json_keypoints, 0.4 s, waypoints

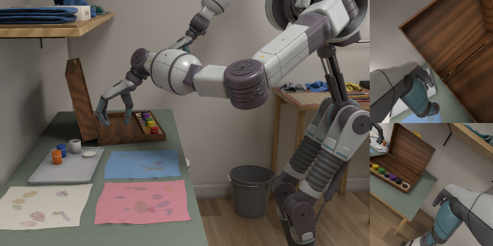R 518 -528 209, -1 0 -100, 100 9 -1, 62, tips 21 2 153, 21 114 155, 8 55 93. L 809 88 114, 0 0 -100, -100 3 0, 49, tips 22 -23 154, 30 -93 155, 6 -93 155. Base. Camera 712 1601 553, -10 -95 -29, -99 11 0
{"right": {"points": [519.0, -528.2, 329.5, 477.6, -531.6, 209.7, 559.1, -524.5, 209.3], "thumb": [21.0, 2.0, 153.4], "index": [21.3, 113.8, 154.7], "middle": [8.5, 54.6, 93.1]}, "left": {"points": [809.1, 87.2, 233.7, 774.5, 88.5, 113.8, 843.4, 86.6, 113.7], "thumb": [21.6, -23.4, 153.7], "index": [30.0, -92.5, 155.0], "middle": [5.7, -93.0, 154.8]}, "base": [0.0, 0.0, 0.000]}

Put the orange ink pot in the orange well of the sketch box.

{"right": {"points": [519.3, -528.4, 329.2, 477.8, -531.8, 209.4, 559.4, -524.7, 208.9], "thumb": [21.4, 1.4, 153.3], "index": [21.3, 114.5, 154.6], "middle": [8.5, 54.7, 93.2]}, "left": {"points": [933.0, 179.0, 232.4, 898.7, 181.0, 112.4, 967.3, 176.7, 112.4], "thumb": [21.0, -23.4, 153.7], "index": [29.9, -92.7, 155.0], "middle": [5.7, -93.1, 154.8]}}
